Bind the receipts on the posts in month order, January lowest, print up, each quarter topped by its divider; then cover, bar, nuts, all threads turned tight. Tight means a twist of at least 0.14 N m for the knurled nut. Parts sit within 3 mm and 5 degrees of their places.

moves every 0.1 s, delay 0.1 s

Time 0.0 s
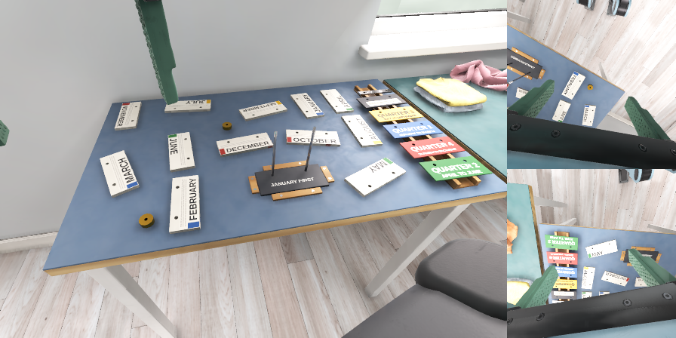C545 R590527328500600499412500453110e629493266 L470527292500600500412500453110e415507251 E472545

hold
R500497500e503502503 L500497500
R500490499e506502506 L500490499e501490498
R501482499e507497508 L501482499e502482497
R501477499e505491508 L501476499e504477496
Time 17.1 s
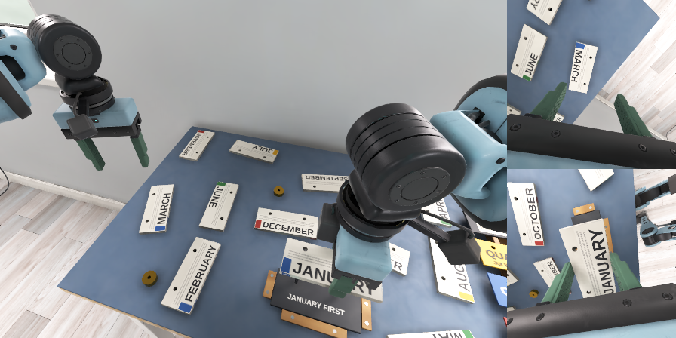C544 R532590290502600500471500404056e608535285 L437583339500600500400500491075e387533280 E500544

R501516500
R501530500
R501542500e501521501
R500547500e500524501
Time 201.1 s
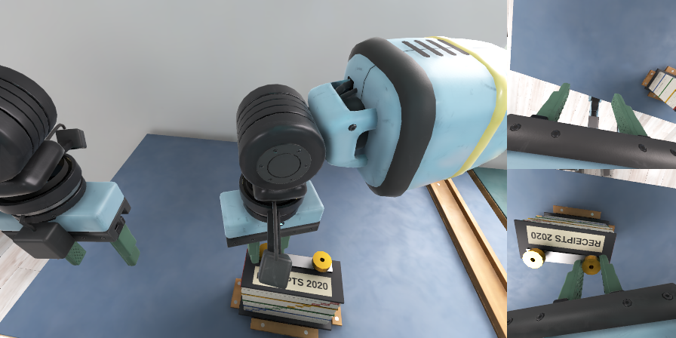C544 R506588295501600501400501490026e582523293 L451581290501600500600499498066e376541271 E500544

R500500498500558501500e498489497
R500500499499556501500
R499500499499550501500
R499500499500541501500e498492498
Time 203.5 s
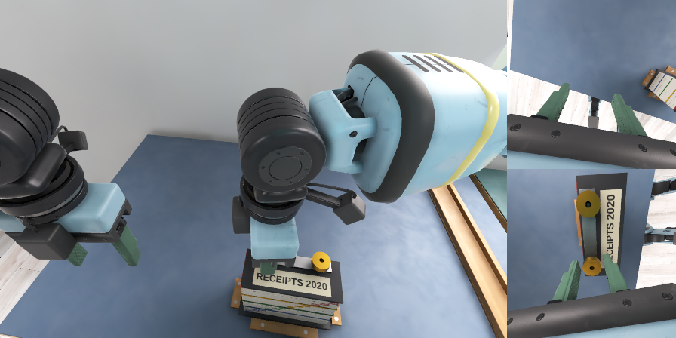C544 R506589295501600501513501401036e583529295 L451582290501600500600499498066e376541271 E500544

R500501500501443499500
R500500500501442500500e501503501
R501500500500442500500
R501499500500442499500
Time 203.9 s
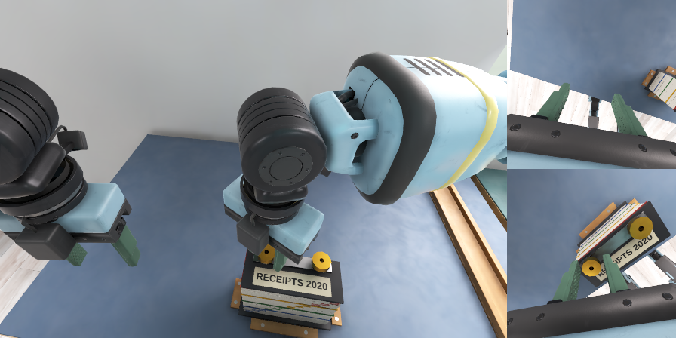C544 R506589294501600501585500447036e583531295 L451582290501600500600499498066e376541271 E500544

R500499501501442499500e498505501
R500501500500443500500
R500500500500442500500e502503500
R500500500501442499500
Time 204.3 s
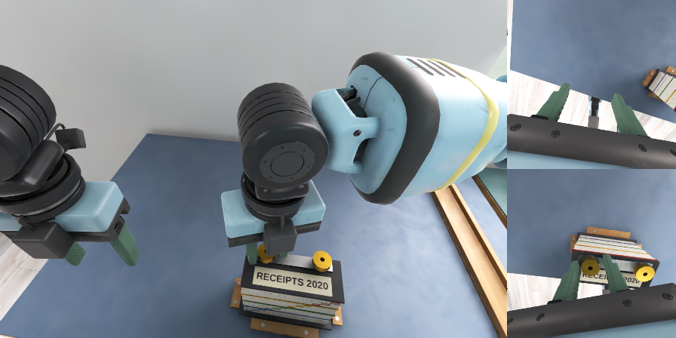C544 R506588294501600501595499532036e583534295 L451581290501600500600499498066e377541271 E500544

R500500500501444499500
R500501500500451500500
R500500500500461500500e501502500
R500500500500477500500
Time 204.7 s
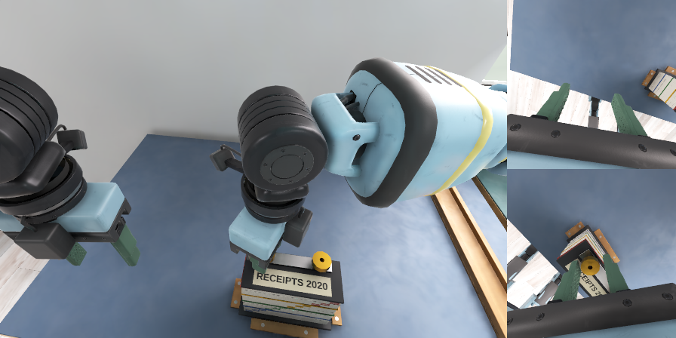C544 R506589295501600501544499590036e583536295 L451582290501600500600499498066e376541271 E500544

hold
R500500500500499500500
hold
R500499500500503500484
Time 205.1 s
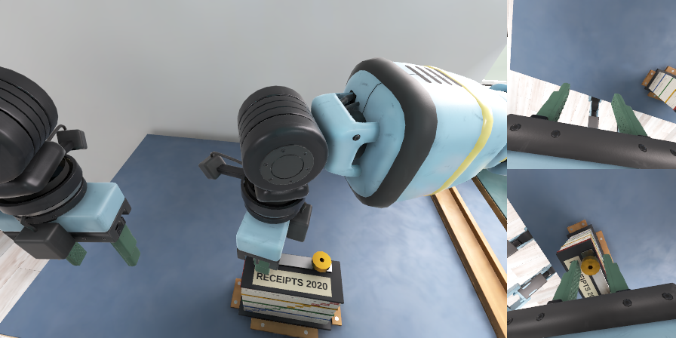C544 R506589295501600501531499595036e583536295 L451582290501600500600499498066e376541271 E500544

R500500500500517500500
R500500500500532500500
R500500501500545500500e500496500
R501500502500554500500
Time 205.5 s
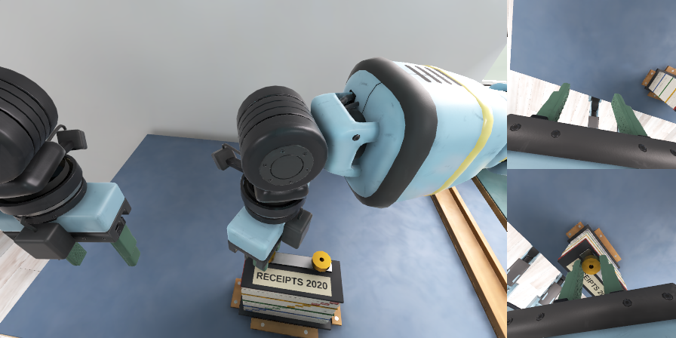C544 R506588294501600501561499579026e583536296 L451581290501600500600499498066e376541271 E500544

R501500502500558501493e500495499
R501500501500558501500
R501500501500558501504e499494499
R501500501500558500500
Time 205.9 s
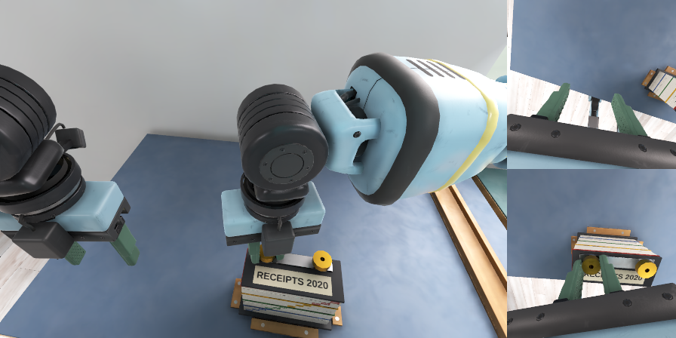C544 R506588294501600501600499505026e583533295 L451581290501600500600499498066e377540271 E500544

R501500501500559500500e500492499
R501500501500559501500
R501500501500559501500
R502500501500559500500e500494499
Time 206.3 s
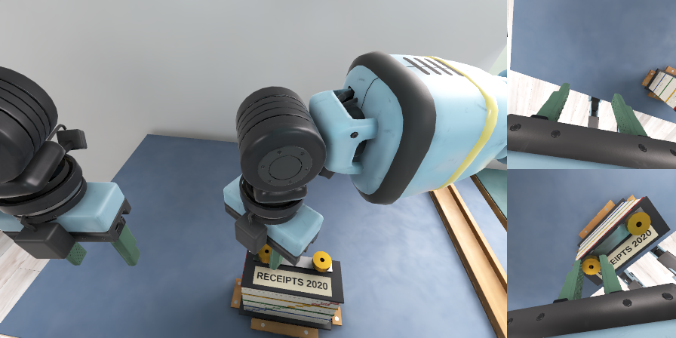C544 R506589294501600501567501426026e583531295 L451582290501600500600499498066e377541271 E500544

R502500501500559500500e501489498
R502500501500558501500
R502500501499559500500
R502500500499558500500e500491498
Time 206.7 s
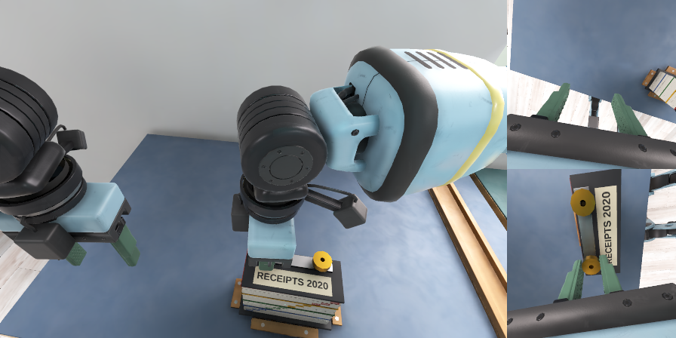C544 R506588295500600502485502401026e583528295 L451582290501600500600499498066e377541271 E500544

R501500500500558500500
R501500500500558500500
R501500500499559501500
R501500499499558501500e500491498
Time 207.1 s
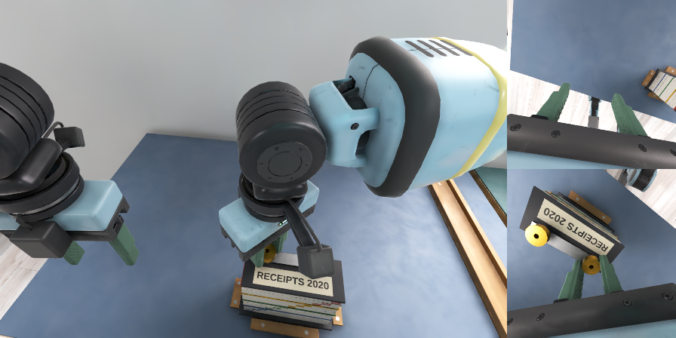C544 R506587294501600502414502449026e583524294 L451580290501600500600499498066e377540271 E500544

R501500499499558501500
R500500499500557501500
R500500499500558501500e498489497
R500500499500557501500
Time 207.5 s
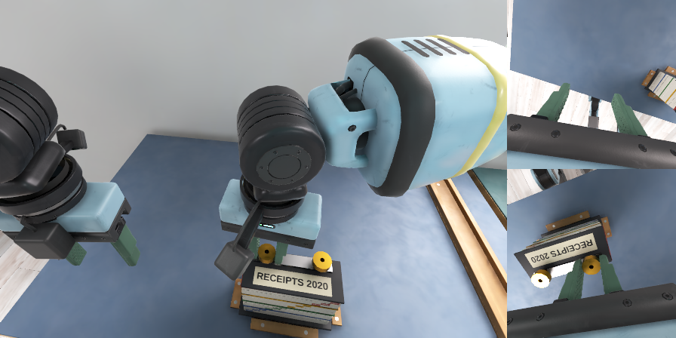C544 R506588295501600502406500534026e582522293 L451582290501600500600499498066e376541271 E500544

R500500499500549501500
R499500499500540501500
R499500499500523501500
hold
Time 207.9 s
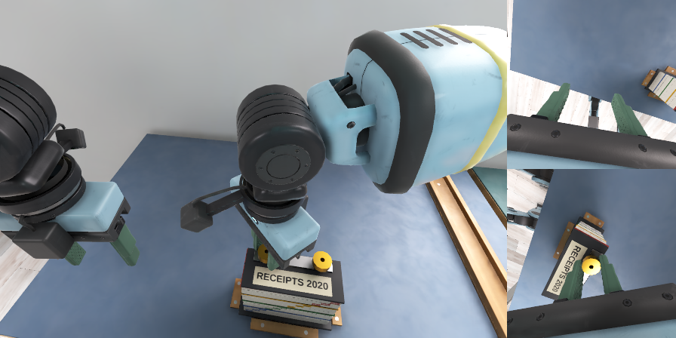C544 R506588295501600501448499586026e581518292 L451581290501600500600499498066e376541271 E500544

hold
hold
R499500500500483500510e501499500
R499500500500465500500
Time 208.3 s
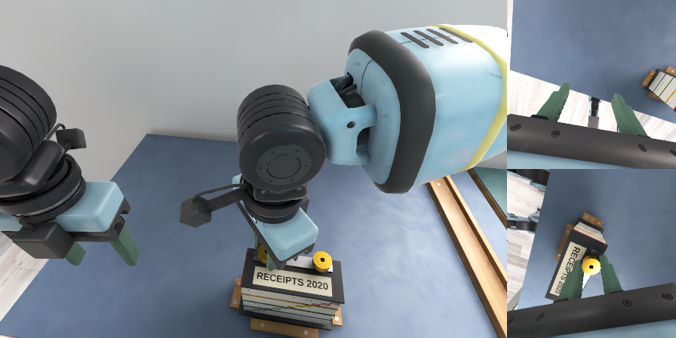C544 R506588295501600501448500585026e581518292 L451581290501600500600499498066e376541271 E500544

R500500500500453500500
R501500500500446500500e502509502
R500500500500444500500
R500500500500443500500
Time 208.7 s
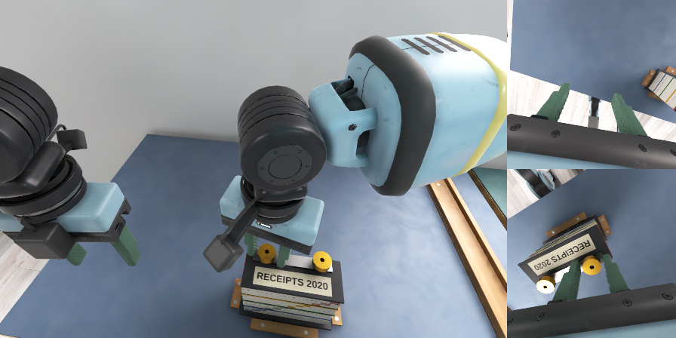C544 R506589295501600501404500528036e582521293 L451582290501600500600499498066e376541271 E500544

R500501500501442499500e501508502
R500500500501443499500
R500500500500442499500
R500500501500442500500e500506501
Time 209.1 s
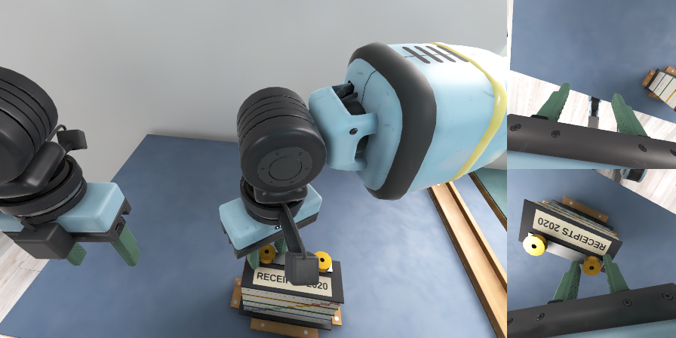C544 R506589294501600501417502444036e583525294 L451582290501600500600499498066e376541271 E500544

R500500501500443500500
R501500500501442499500
R501500500501442499500e500506501
R500500500500443499500
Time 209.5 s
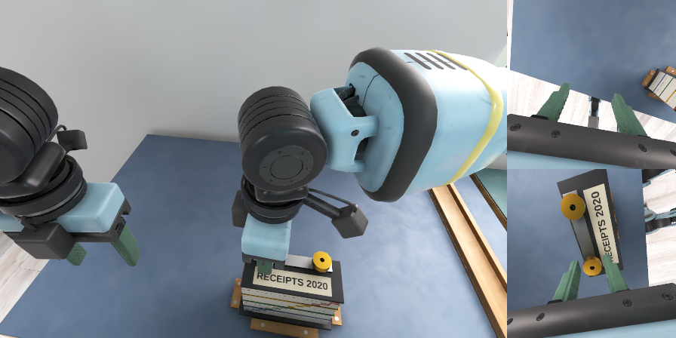C544 R506589295501600501491501400036e583528294 L451582290501600500600499498066e376541271 E500544

R500500500500443499500
R500500500500442500500e500505501
R500500500500441500500
R500500500501443500500
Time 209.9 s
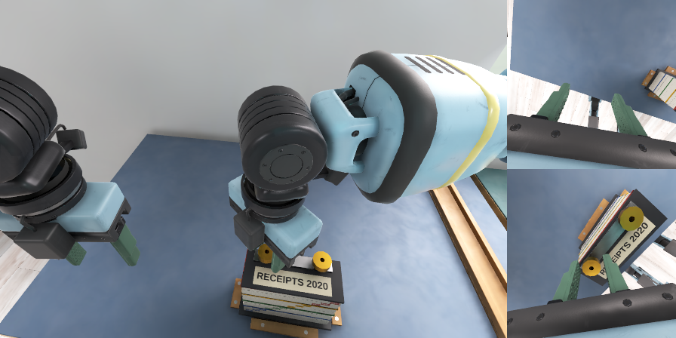C544 R506589295501600501571500430036e583531295 L451582290501600500600499498066e376541271 E500544

R500500500501442499500e499505501
R500500500500442499500
R500500500500443499500e501502500
R500501500500443500500 Le500501500
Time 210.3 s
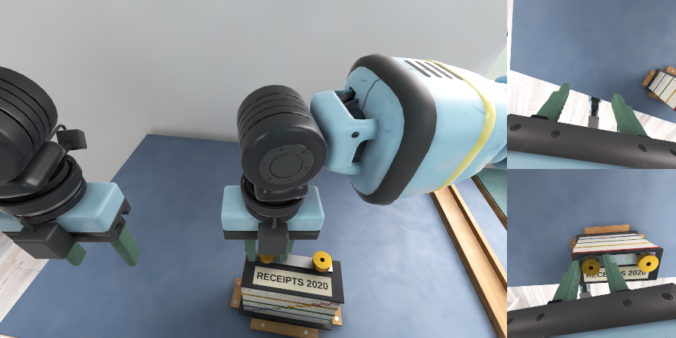C544 R506589295501600501599499511036e583534295 L451582290501600500600499498066e376541271 E500544

R500501500500442500500e502503500
R501501500500444499500
R500498500501450500500
R500501499500460500500
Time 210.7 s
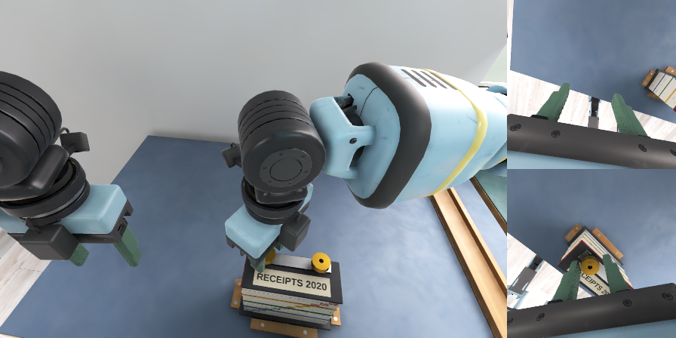C544 R506590295501600501557498582036e583536296 L451583291501600500600499498066e376542271 E500544

R500500500500477500500
hold
hold
hold
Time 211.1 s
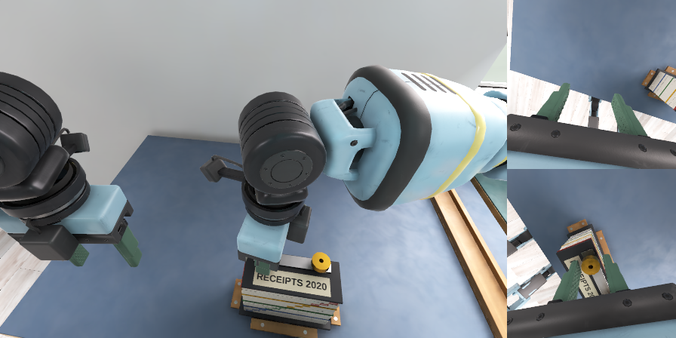C544 R506590295501600501531499595036e583538296 L451583291501600500600499498066e376542271 E500544

R500500500500515500485
R500500500500532500500
R500500500500543500500
R500500501500550501500e501494499
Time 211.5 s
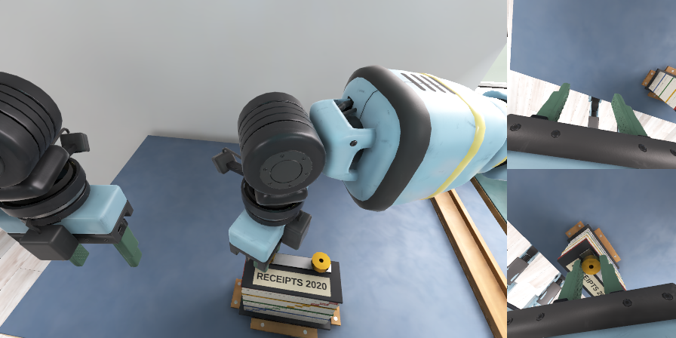C544 R506590295501600501560499580026e583538296 L451583291501600500600499498066e376542271 E500544

R500500501500553501500
R500500501500551500493
R501500501500539500500
R501500502500525500504
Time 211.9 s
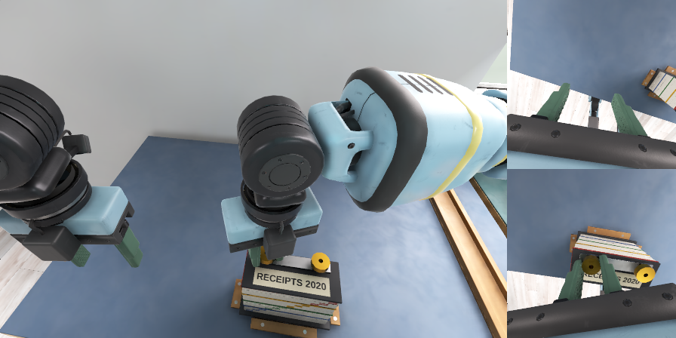C544 R506591295501600501598499518026e583537296 L451584291501600500600499498066e376542271 E500544

R501500501500519500500
R501500501500518500500e500497500
R501500501500518500500
R501500501500520500500
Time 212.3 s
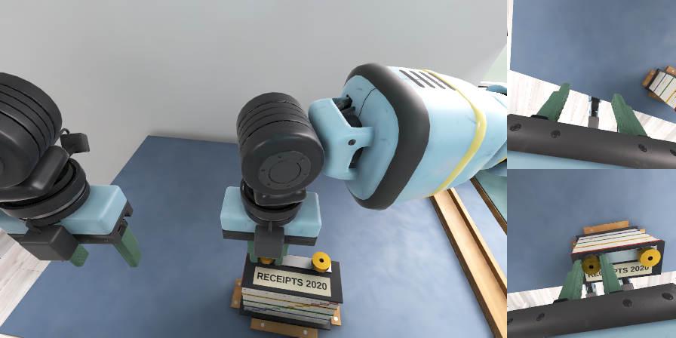C544 R506590295501600501599499488026e583535296 L451583290501600500600499498066e376541271 E500544

R501500502500533500500
R501500501500547501500e502495499
R502500501500552501500
R502500501500554500500
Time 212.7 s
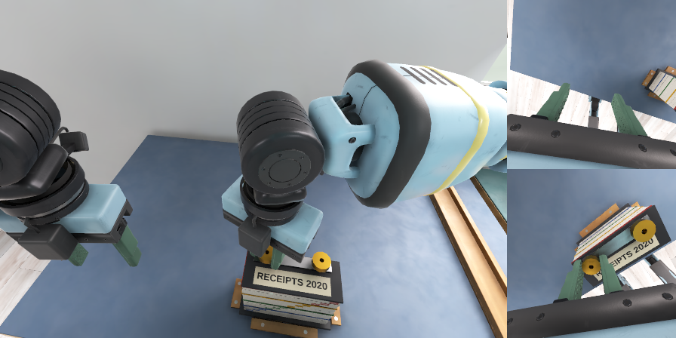C544 R506590295500600501577500436026e583535296 L451583291501600500600499498066e377542271 E500544

R502500501500554500500e501493499
R502500501500551500500
R502500501500538500500
R502500501500525500500
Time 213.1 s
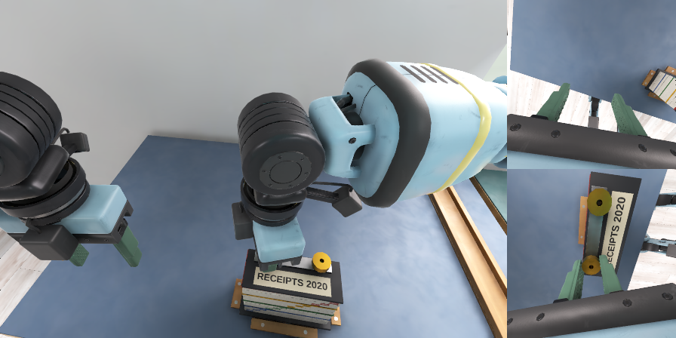C544 R506590295500600501512501401026e583533295 L451583291501600500600499498066e377542271 E500544

R502500500500519500500
R502500500500518500500
R502500500500518500500
R502500500500520500500
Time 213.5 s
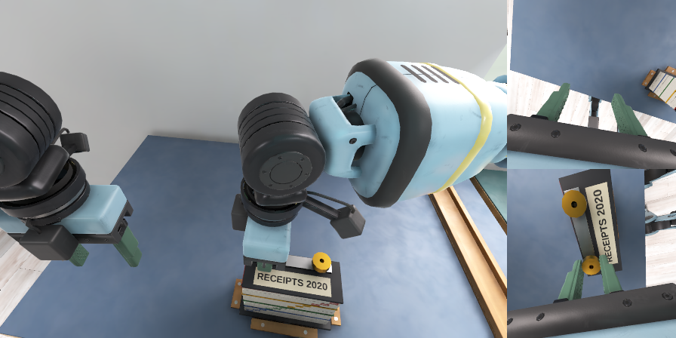C544 R506590295500600502481502402026e583533295 L451583291501600500600499498066e377542271 E500544

R502500500499532500500e500493500
R502500500499546500500
R502500500499552500500
R502500499499551500500
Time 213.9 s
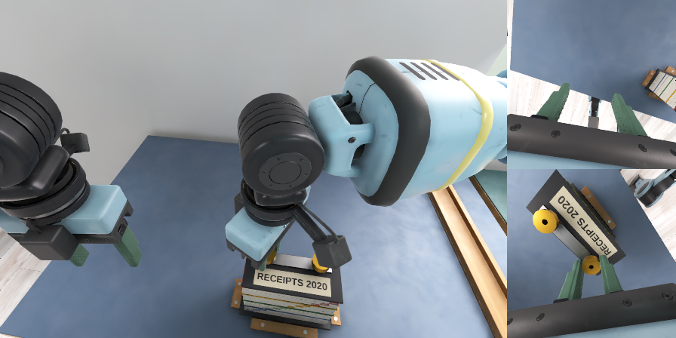C544 R506590295501600502432502427026e583531295 L451583291501600500600499498066e377542271 E500544

R501500499499539500500e500494499
R500500500500490500500
hold
hold
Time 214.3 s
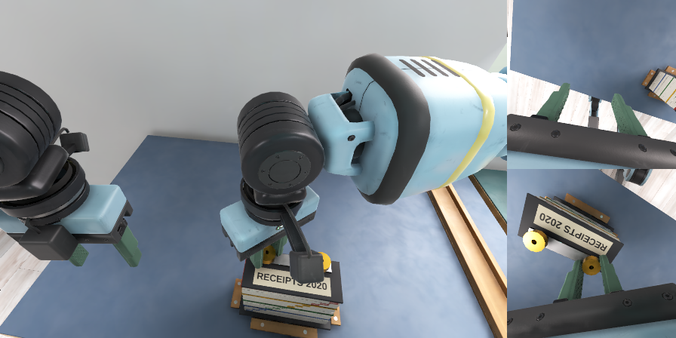C544 R506590295501600502418501442026e583530295 L451583290501600500600499498066e376542271 E500544

hold
R500500500500499500500
R500500500500501500500
R500500500500509500500
R500500500500516500500
R500500500500512500500
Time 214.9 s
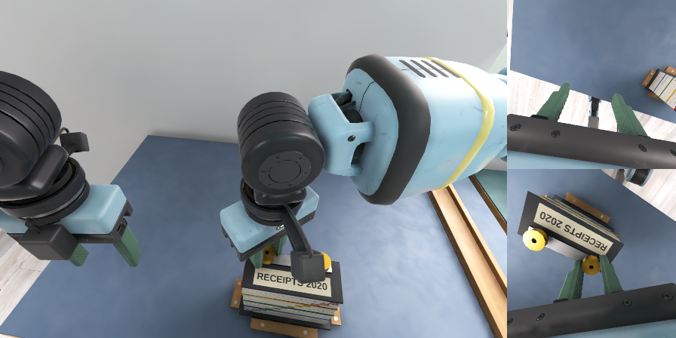C544 R506590295501600502414501449026e583530295 L451583290501600500600499498066e376542271 E500544

R500500500500505500500
hold
hold
R500500500500501500515
hold
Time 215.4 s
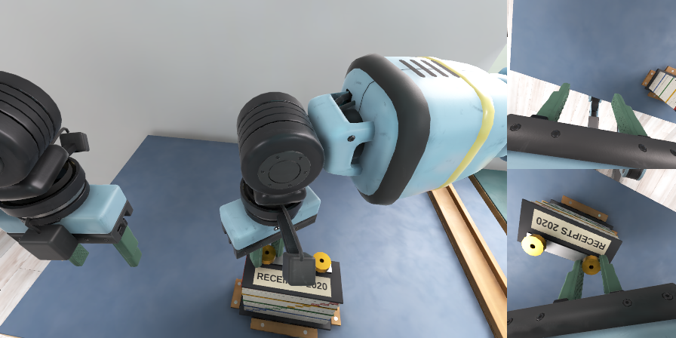C544 R506590295501600502411501455026e583530295 L451583290501600500600499498066e376542271 E500544

hold
hold
hold
hold
R501497500
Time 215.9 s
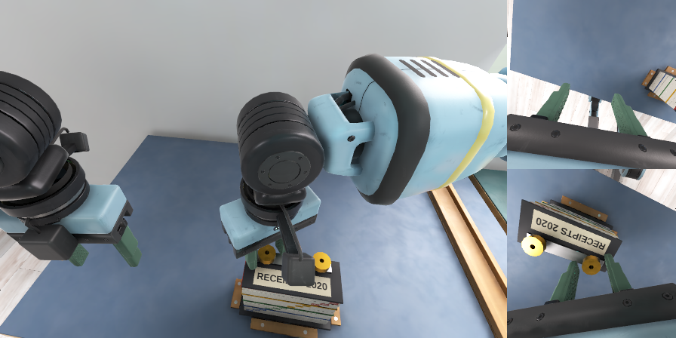C544 R506590295501600502410501456041e583530295 L451583290501600500600499498066e376542271 E500544

R507485500
R517472500500500500525
R535467500
R552468501e550488478
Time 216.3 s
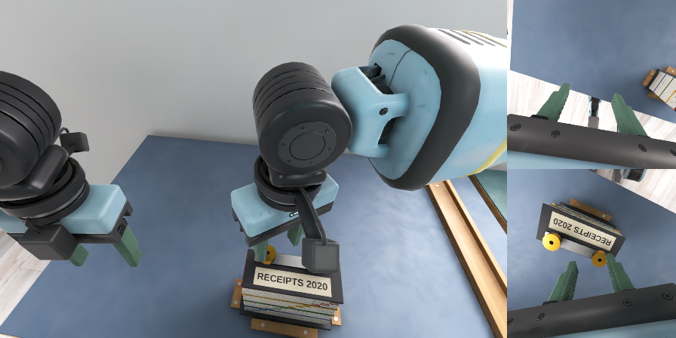C544 R512582295501600502410501456052e587527293 L451583290501600500600499498066e377542271 E500544

R560476501e557491471
R556487500
R538495500
R520498501
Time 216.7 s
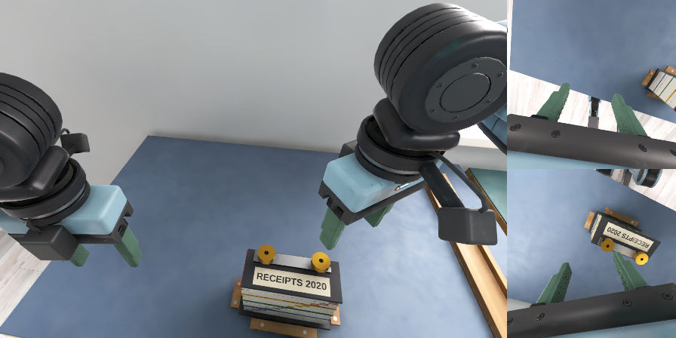C544 R535573295500600502410501456066e609524282 L451583291501600500600499498066e376542271 E500544

R507500500
hold
hold
hold
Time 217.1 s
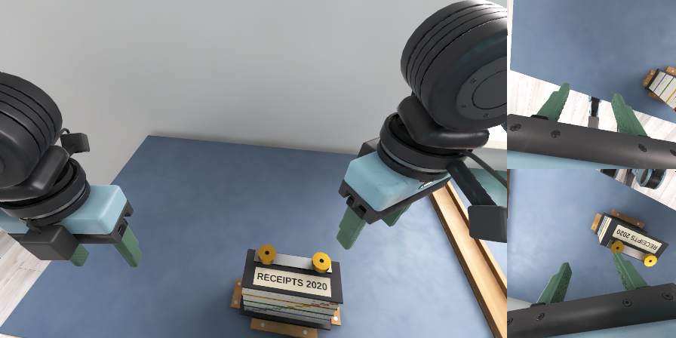C544 R539573295500600501410501456066e614525279 L451583291501600500600499498066e376542271 E500544

hold
hold
hold
hold
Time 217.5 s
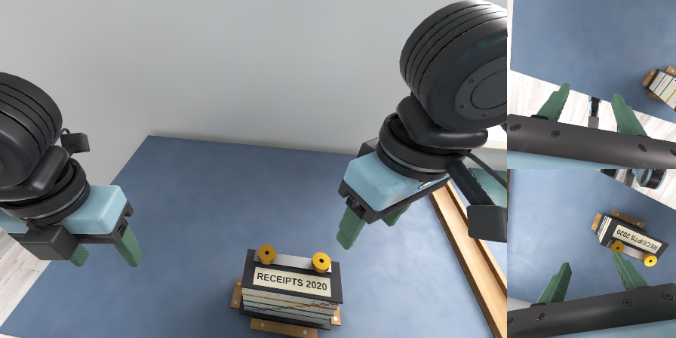C544 R538573295501600501410501456066e614525279 L451583291501600500600499498066e376542271 E500544

hold
hold
hold
hold
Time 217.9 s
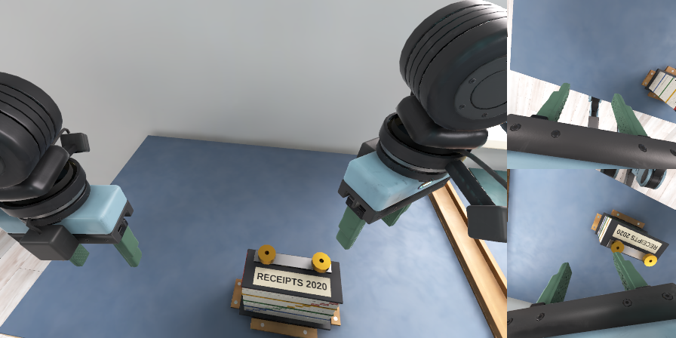C544 R538573295501600501410501456066e614525279 L451583291501600500600499498066e376542271 E500544

done
